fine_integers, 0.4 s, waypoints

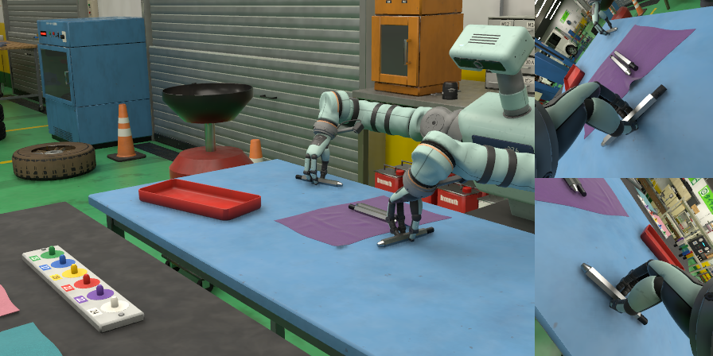R 526 -302 13, -3 0 -100, 97 26 -3, 17, tips 12 22 105, 17 53 106, 3 50 106. L 653 150 14, 0 3 -100, 1 100 3, 15, tips 13 -22 105, 18 -50 107, 4 -49 106. Base. Camera 1624 1143 495, -53 -81 -25, -83 55 -3
52600,-30166,1313,-19031,-24761,271,1685,1247,2189,10457,1744,5308,10614,345,4960,10571,65301,15015,1362,-86,-31403,-421,1481,1265,-2196,10484,1771,-4954,10699,375,-4918,10575,0,0,0

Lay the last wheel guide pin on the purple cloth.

52576,-30210,906,-18996,-24733,436,1205,1253,2286,10407,1747,4322,10531,345,5078,10463,65398,15266,737,-102,-31392,-590,0,1564,-5008,9319,1632,-2726,9675,372,-4013,10083,1,4,-1
